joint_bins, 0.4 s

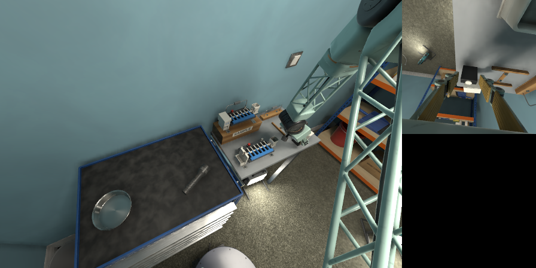R joints -22 53 115 -121 33 -16, 865 161 66, 58 -27 -77, 42 91 0, 68. Torso joints 246. Camera 38 259 819, 48 40 -78, 64 -77 0

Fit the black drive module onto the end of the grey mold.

129 131 126 127 128 128 99 128
